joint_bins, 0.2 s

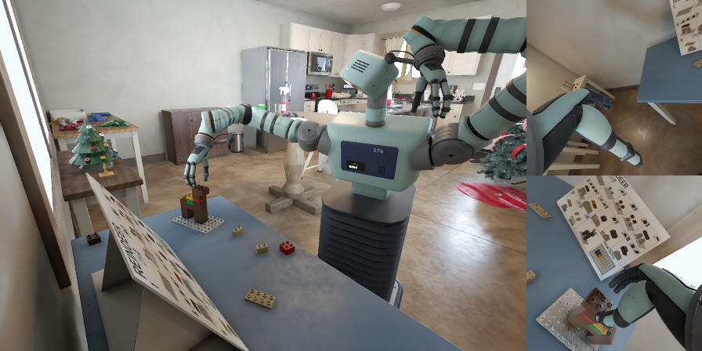R joints 60 105 -37 105 110 -62 37, 567 -416 899, 1 2 -100, 99 10 1, 44, tips 13 11 104, 20 67 105, 5 67 105. L joints 170 72 -82 123 -122 155 -129, 330 151 1136, 0 0 -100, -82 -57 0, 81, tips 13 10 103, 18 -89 104, 3 -90 105. Torso joints 103. Base. Camera 1060 188 1194, -77 -54 -34, -58 82 0

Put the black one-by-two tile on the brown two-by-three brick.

129 128 129 127 129 126 128 138 128 128 128 128 128 128 128 128 128 128 128 128 128 128 128 128 255 128 128 128 128 128 128 128 128 128 128 128 128 128
